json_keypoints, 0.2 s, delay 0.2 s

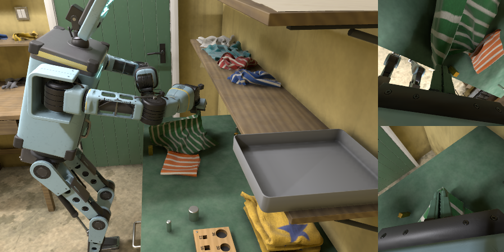R 601 135 910, 26 57 -78, 92 -40 1, 2. L 362 36 910, 11 -32 -94, 39 -86 33, 2. Base. Camera 407 -1305 1600, 9 88 -47, 99 -10 0
{"right": {"points": [570.4, 66.8, 1003.7, 591.2, 139.0, 909.5, 611.3, 130.2, 909.7]}, "left": {"points": [349.1, 74.6, 1023.0, 366.3, 27.0, 913.7, 357.7, 45.6, 906.4]}, "base": [0.0, 0.0, 0.000]}

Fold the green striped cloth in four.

{"right": {"points": [585.7, 31.7, 997.2, 607.1, 103.6, 903.1, 625.6, 95.5, 903.2]}, "left": {"points": [365.4, 42.0, 1018.7, 379.8, -5.5, 908.9, 371.7, 12.1, 902.2]}}
